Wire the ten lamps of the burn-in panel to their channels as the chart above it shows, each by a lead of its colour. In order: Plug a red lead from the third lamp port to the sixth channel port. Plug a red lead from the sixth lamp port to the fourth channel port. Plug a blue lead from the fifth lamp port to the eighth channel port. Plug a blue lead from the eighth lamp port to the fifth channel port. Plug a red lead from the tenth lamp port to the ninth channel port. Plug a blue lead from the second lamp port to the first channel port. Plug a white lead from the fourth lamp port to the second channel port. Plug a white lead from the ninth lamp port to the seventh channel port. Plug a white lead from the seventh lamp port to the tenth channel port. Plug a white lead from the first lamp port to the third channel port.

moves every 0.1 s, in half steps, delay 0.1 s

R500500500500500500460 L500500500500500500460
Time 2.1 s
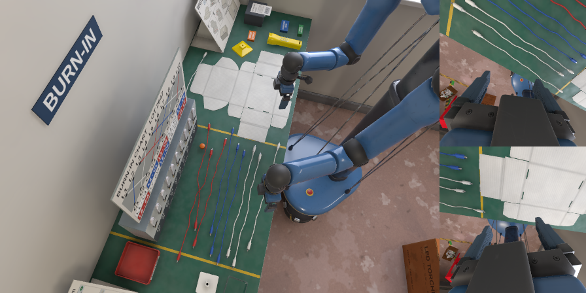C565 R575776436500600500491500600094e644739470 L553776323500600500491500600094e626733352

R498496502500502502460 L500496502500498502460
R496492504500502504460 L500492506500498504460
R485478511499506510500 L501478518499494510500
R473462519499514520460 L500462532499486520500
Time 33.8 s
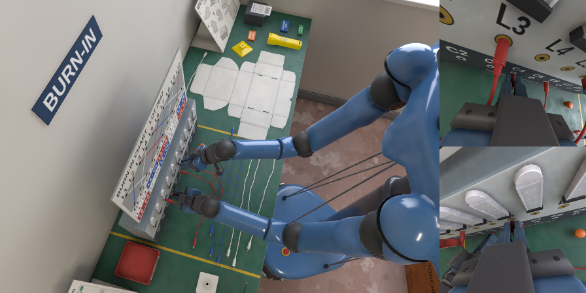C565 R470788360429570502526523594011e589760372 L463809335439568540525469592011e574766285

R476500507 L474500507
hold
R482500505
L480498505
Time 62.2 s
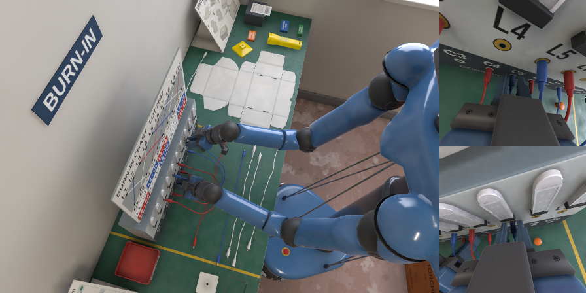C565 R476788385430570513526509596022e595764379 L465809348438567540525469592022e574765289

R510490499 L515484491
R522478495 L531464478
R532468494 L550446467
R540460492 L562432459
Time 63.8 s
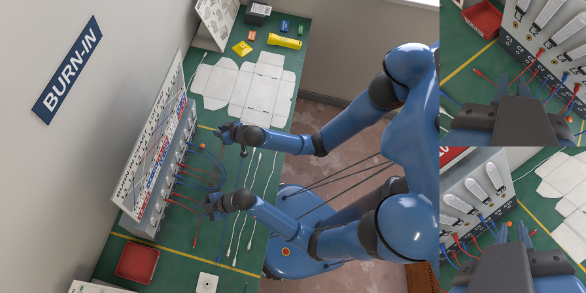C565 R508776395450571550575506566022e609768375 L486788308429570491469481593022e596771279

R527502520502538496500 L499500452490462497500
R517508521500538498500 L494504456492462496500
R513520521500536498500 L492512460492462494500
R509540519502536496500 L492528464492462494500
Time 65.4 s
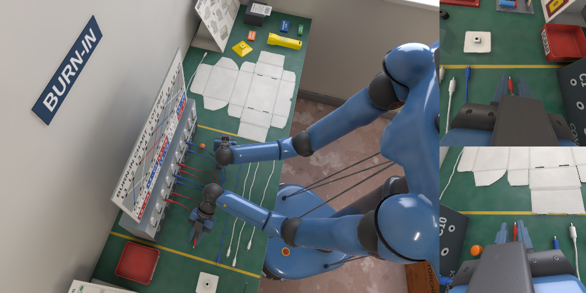C565 R516810403505571571600500493022e591761373 L484810287469571437410500544022e574765289

hold
R500504500 L500502500
R500508500 L500508502500498500500
R500520500 L500520502500496500500
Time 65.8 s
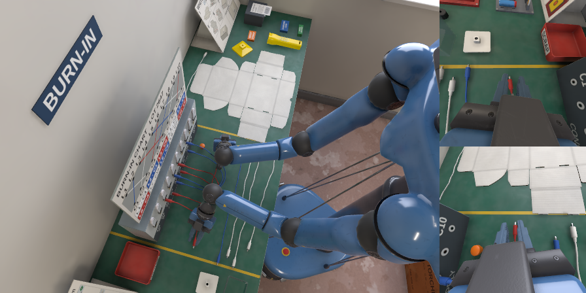C565 R515811403505571571600500493022e591761373 L484811287469571437410500544022e574765290

R498532502 L500532502500494500500
R498538502 L500538502
R498536500 L498536502
R500524500 L500524500
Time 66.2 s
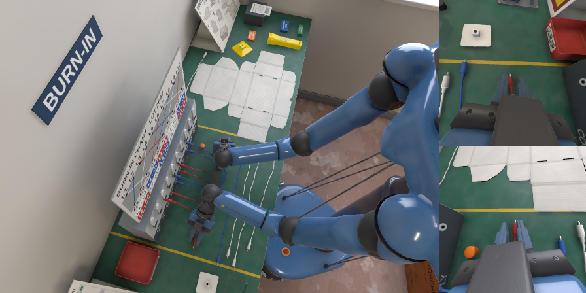C565 R515818404505571571600500493022e589761373 L484818287471571435409500541022e572764291

R500512500 L500512500
L502504500
hold
R500500500500500500478 L500500500500500500478
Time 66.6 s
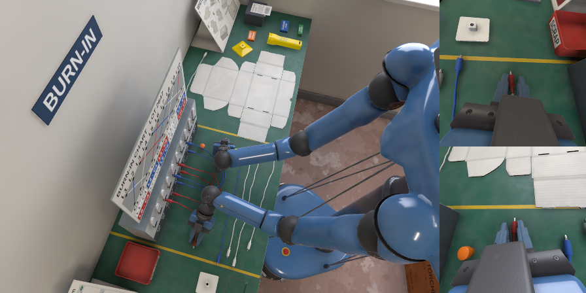C565 R515820404505571571600500493022e589760373 L484820287471571435409500541022e571764291

hold
hold
hold
hold
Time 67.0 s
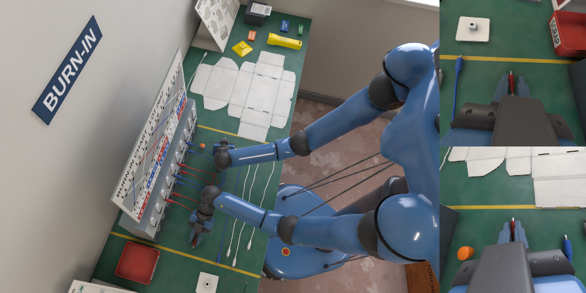C565 R515821404505571571600500493010e589760373 L483820287471571435409500541012e571764291

R502498500
hold
hold
hold
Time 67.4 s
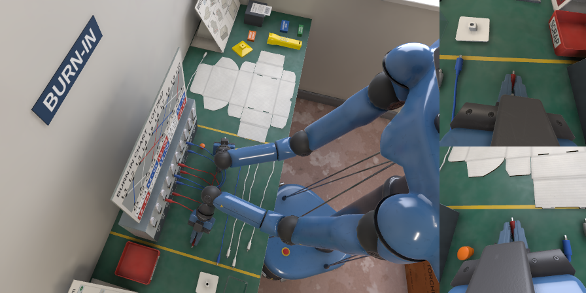C565 R515820404505571571600500493011e589760373 L483820287471571435409500541010e571764291

R500496498 L502496500
R498490498 L502490502
R498478498500498502500 L502478508500502500500
R498464500500494502500 L503466518502506502500
R498450506500484504500 L508456534504516504500
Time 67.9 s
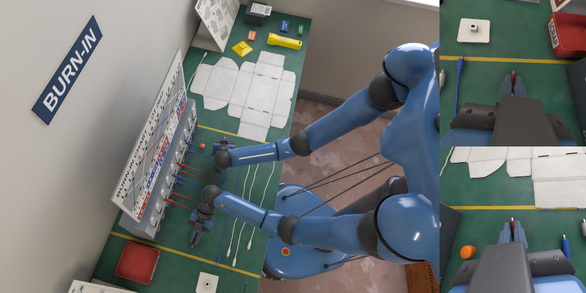C565 R515817403504571570600501494011e591761373 L484817289470571436409500542010e573765291

R495440514500474508500 L511450549504526506500
R495444520499470510500 L513456559506532508500
R495452524499466510500 L512464565505534510500
R495458524499464512500 L510472569507536510500
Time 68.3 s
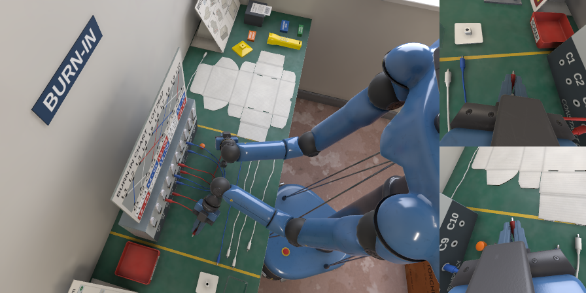C565 R514805406486571569599507514011e603767376 L486807300454571447420493560010e582768289

R493460520499464512500 L512474571508536508500
R491462516499464510500 L514476573510536509500
R489462513497466510500 L514476575510538507500
R491462512495466510500 L516476579510538507500
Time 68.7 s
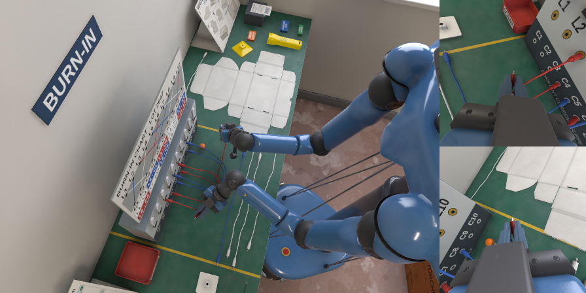C565 R512797410462570560591515540011e614770378 L488802316437570466440484579010e589770287

R489462509495464510500 L516476581512536507500
R490462507493464510500 L517478583512536505500
R488462505493464510500 L517476587512536505500
R488464503493464510500 L519476589512538503500
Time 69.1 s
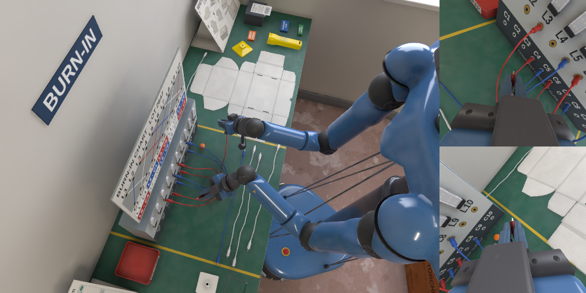C565 R509788412443569544575523562011e620771380 L492797334428569491465475590010e592770286

R488462501492466508500 L519476589512538503500
R488464499492466508500 L519476591512536503500
R486466497492464508500 L519478593512536501500
R486474495492464506500 L521484593512538501500
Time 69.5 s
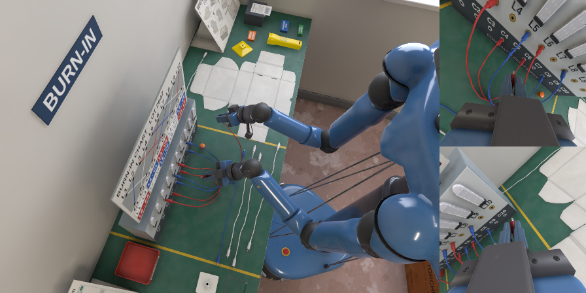C565 R507780412429567523555531578011e620771382 L495791355427567517491467594010e591770288

R488484495490464505500 L521492595512538499500
R484496493490466505500 L517502595512534499500
R480508493492470504500 L509514593510530499500
R470520494494480502500 L487534583508522498500
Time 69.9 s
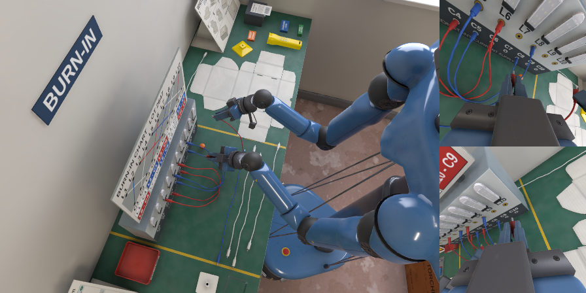C565 R503778411424565499532539587011e616770386 L499791375435564541516459590010e588768293

R460528496496488500500 L468550570506514498500
R454532495 L455562558
R454534497500498500500 L449564547500502498500
R460530498 L454554538
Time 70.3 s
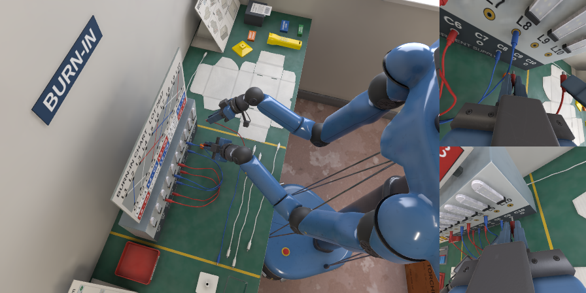C565 R494784410424565491524541588011e610768388 L491802391440563549524456587010e578763303

R468522498 L464540528
R480512499 L477524515
R488502501 L486510505
R492498502 L490502501
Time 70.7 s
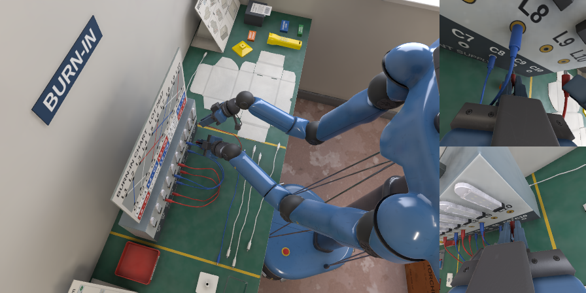C565 R488788410424565490524541588011e606767389 L485809396440564549524456587010e573759309

R494500502 L490498501
R496500502 L494500500
hold
hold
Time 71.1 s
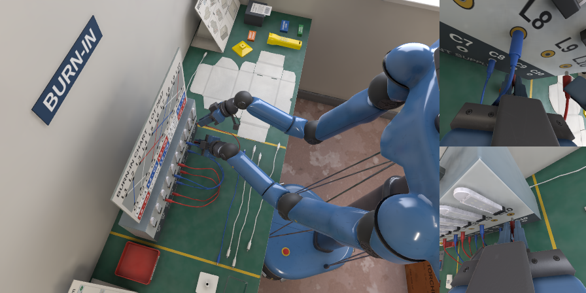C565 R487788410424565491524541588011e605767389 L483809396440564549523456587010e572758310

R500498500 L500500500
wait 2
R498500500500498500500 L498500500
R494500500 L496500502
R486500501500496500500 L488500505
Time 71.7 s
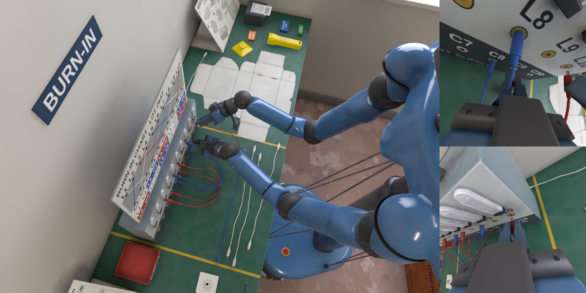C565 R486788410424565490523541588011e604766389 L482809396440564548523456587010e571758310

R480500505500496500500 L480498507
R478500507 L478498507
R476500507 L474498507
R475500509 L473498509
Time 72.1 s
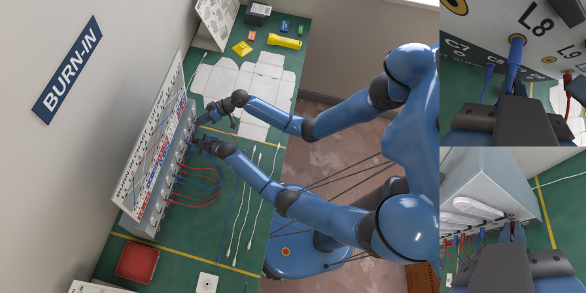C565 R484788410425565488522541589011e600765391 L480810397441565548523456587010e568755313

R475500509 L475498509
L480498507
L482498505
R484500505
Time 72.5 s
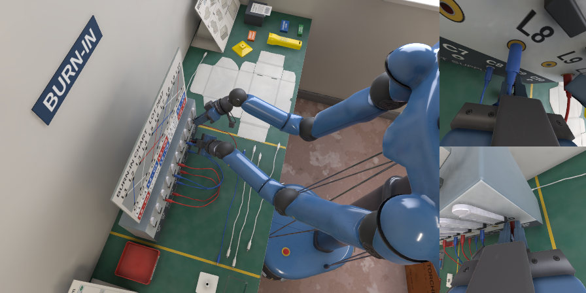C565 R482788411426566488522541589011e599764391 L479810398441565548523456587010e567754313

R484500505502500504500
R488500503 L486498505
R494500502 L492498502
R500500500 L498498500
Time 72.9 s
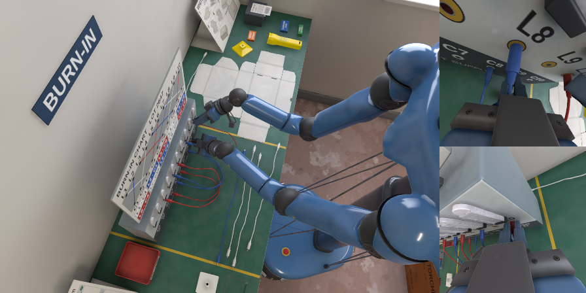C565 R482788411426566488521541589010e600765391 L479810398441565548523456587010e568755313

R506500498 L504498498
L504498498
hold
hold
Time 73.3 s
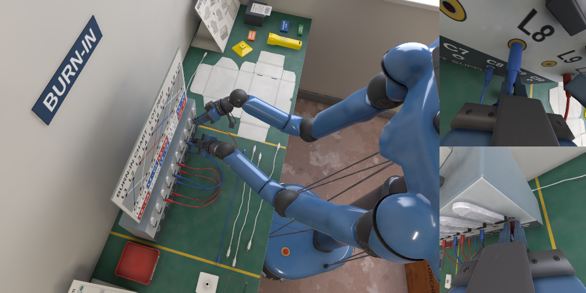C565 R482788411424564488521541589010e601765391 L479810398440564549523456587010e568756312

R502500498 L500498498
R500500500500500500511 L498498500500500500512
R500500500
hold
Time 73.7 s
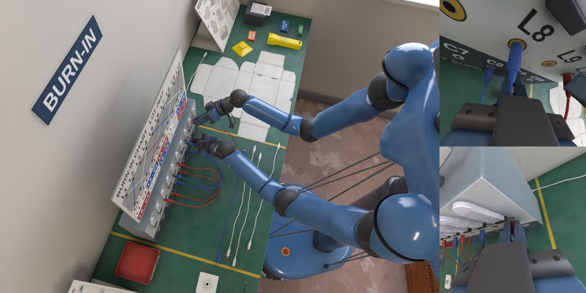C565 R482788411424564489521541589010e601765391 L479810398440564548523456587010e568756312

hold
hold
R500498500
hold
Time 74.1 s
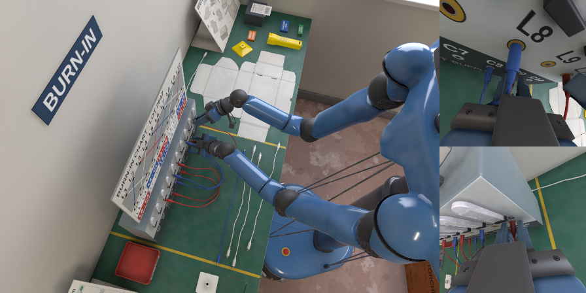C565 R482788411424564488521541589021e601765391 L479809398440564549523456587022e568756312

hold
hold
R504496500 L506494494
R510490501 L515486489
R524480501 L531466474
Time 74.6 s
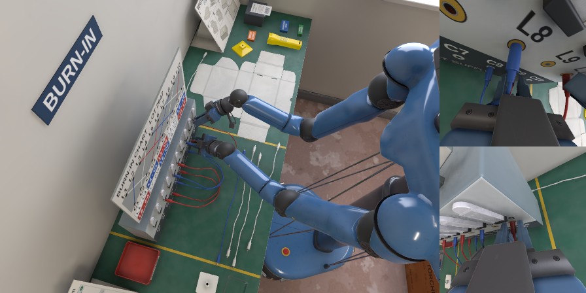C565 R483788411424564488521541589021e601765390 L480809397440564548523456587022e570757311

R536470504 L548448459
R542462504 L559436449
R546462505500502500500 L561434445500498502500
R546468503502508500500 L552444433498492502500
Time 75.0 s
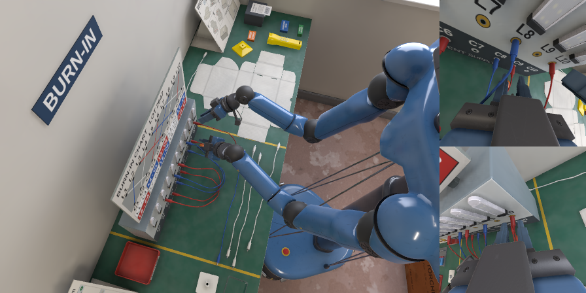C565 R491781412424564489521541589021e607767390 L491797388440564548523456587022e582766299

R546478501504516498500 L538460420494484502500
R542488494506524496500 L523478405492476502500
R541494490508532496500 L512492392490468501500
R543498488510536495500 L506498388488464501500
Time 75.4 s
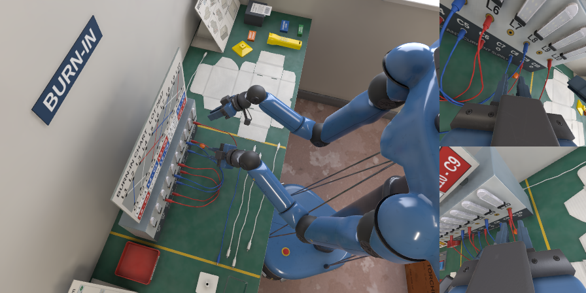C565 R501777412425566502535537586021e616770385 L499790369433565537512460591022e591770289

R543500488510536495500 L504500388488462499500
R543500488508536494500 L504500388488462499500
R543500488508538492500 L504500388488462499500
R543498486508538492500 L506500390486462497500
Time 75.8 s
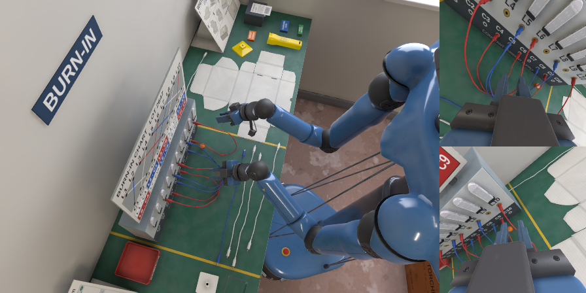C565 R510777409432568527559529575021e622771380 L501789345427567512486468594022e598771281

R541498484508536492500 L506500392486462497500
R541500482507536490500 L506500392488462497500
R541502480507538490500 L508502394488462495500
R539504478507538490500 L510504398488464495500
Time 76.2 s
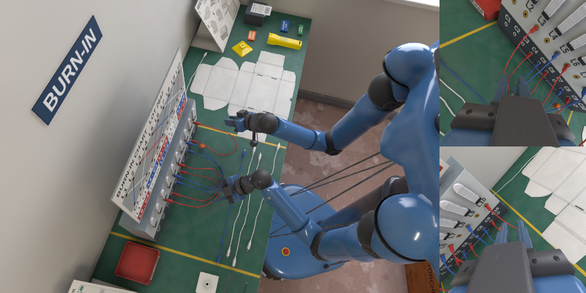C565 R520777406447569549579521557021e623771378 L503789321429569486460477589022e601772277

R539512476505536490500 L509508400488464493500
R538530472505536488500 L509518402488462493500
R538550470503536488500 L511530406488462493500
R538564468503536488500 L513540409490462491500
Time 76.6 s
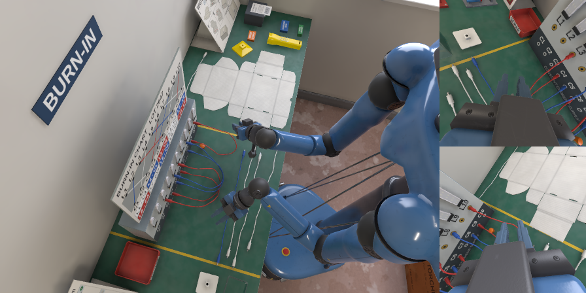C565 R529782400468570564593513533021e620771376 L506792300440570462436486576022e603772276

R536574464503538488500 L513546411490462491500
R530576462501538490500 L513548417490464491500
R526574461499534490500 L510546424492466492500
R516570469499528490500 L505544440494472492500
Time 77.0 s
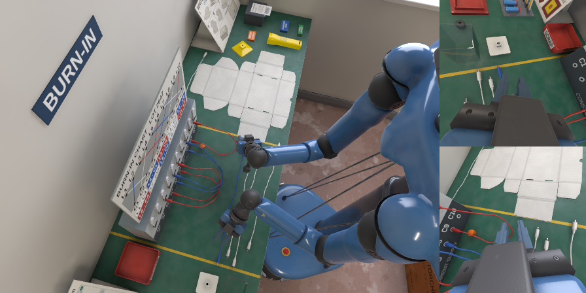C565 R536798393493570571600505506021e615770374 L509802281458571443417496556022e602772276

R507562478498520492500 L498538458496478494500
R503544488498512496500 L497524478
R500524494 L498512494500496498500
L502506500
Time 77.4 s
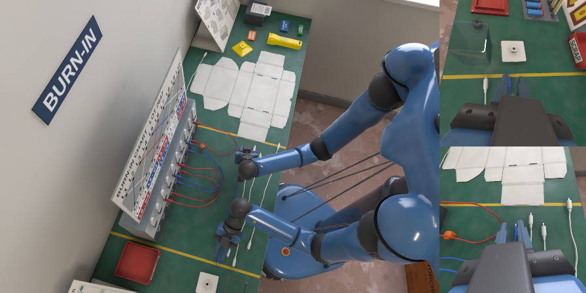C565 R538810389505570571600500492021e611769372 L509810273469571437410500545022e600772277

hold
R500500500
hold
hold
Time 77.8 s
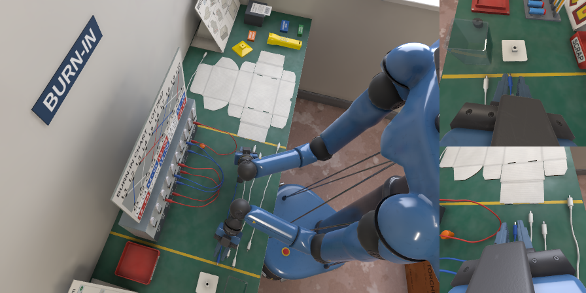C565 R538810388505571570600500493021e611769372 L509810273469571437410500544022e600772277

R500502502 L500502500
R500508502 L500508498
R502522500 L498520494
R500532500 L498532492
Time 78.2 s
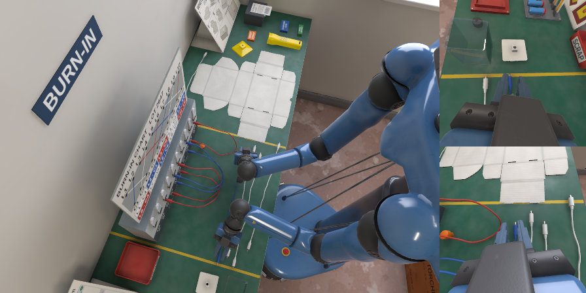C565 R538812389505571570600500493021e611769372 L509812272469571437410500544022e600772277

R500536500 L500538496
R500536500 L500536498
R500526500 L500524500
R500512500 L500512500
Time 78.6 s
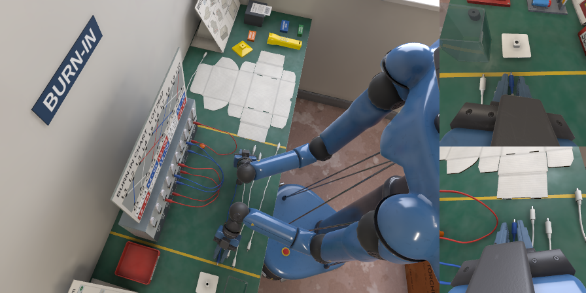C565 R538820389505571571600500493021e610769372 L509819271469571437410500544022e600772277

hold
hold
R500500500500500500478 L500500500500500500478
hold
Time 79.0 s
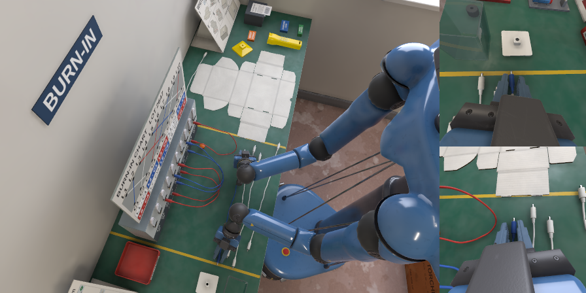C565 R538820389505571570600500493021e610768372 L509820272469571437410500544022e600772277

hold
hold
hold
hold
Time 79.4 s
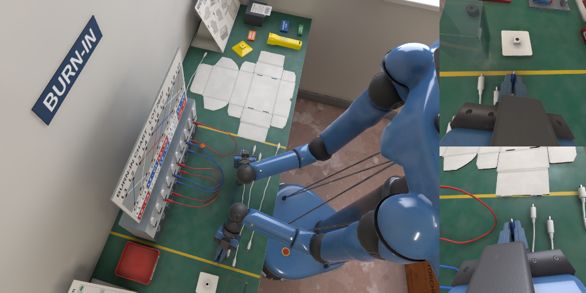C565 R538820389505571570600500493011e610768372 L508820272469571437410500544011e600772277

hold
hold
R500496498 L502496500
R500490496 L502490502
R494478492500498502500 L498478504500504502500
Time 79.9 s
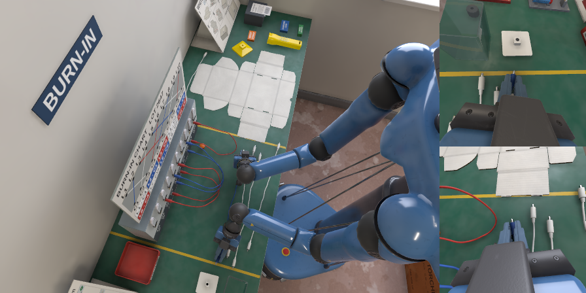C565 R538819388505571570600500493011e610768372 L509819272469571437410500544011e600772277

R489464485500494504500 L494466504500508502500
R473450473500484506500 L484456501502516504500
R460440460502474508500 L472450498504524508500
R450442453501468510500 L464456496506532508500
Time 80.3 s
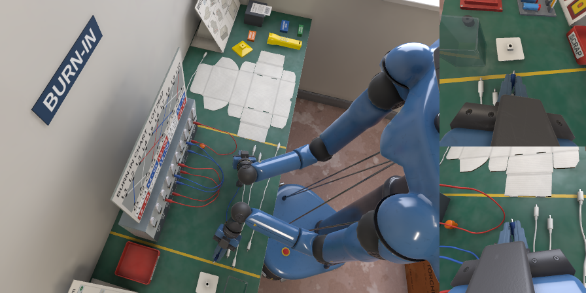C565 R532809382494571570600504505011e610768370 L505811272459571442416496555011e603772275

R445450449499464512500 L462464494508536508500
R441456445497464512500 L462470496508536508500
R441460443497464512500 L462472498508536508500
R441462441495464512500 L462474502508536508500
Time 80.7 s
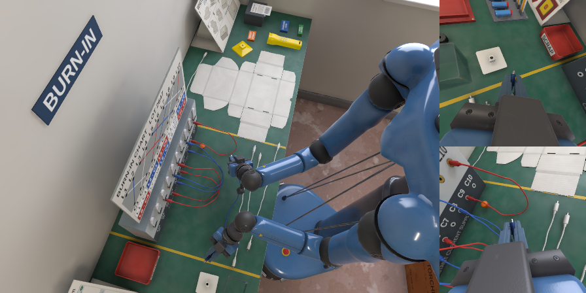C565 R520799370469570564594513531011e609768367 L497804271442571460435488575011e608772274

R441462439495464512500 L464476504510536509500
R439462437495464512500 L466476506510536507500
R440460433493462512500 L465474510510536505500
R440462431493462510500 L465474512510536505500
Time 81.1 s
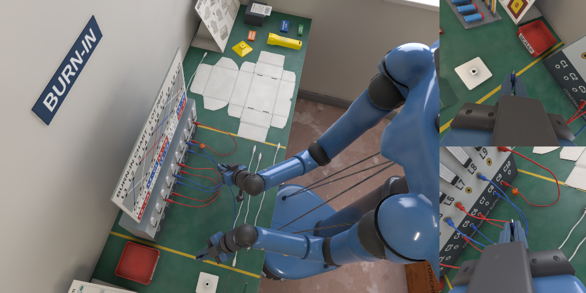C565 R507791356447569550581522555011e606767364 L489798272430570483458480588011e608772275

R438462428493464510500 L467474514510538505500
R438462426491464510500 L467474516512538505500
R438462424489462509500 L467474516512536503500
R438464422490462507500 L469476518510536501500
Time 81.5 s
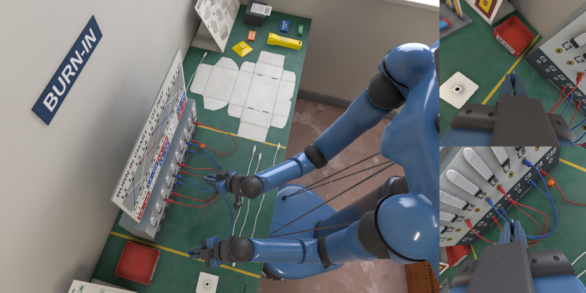C565 R494782339432567529561531573011e601764361 L481793275427568509485471595011e602772275

R436466422490464507500 L471478520510538501500
R438476420490464507500 L473484521512538501500
R442488419490462505500 L475494521512536499500
R448502423490466503500 L477510525510532499500
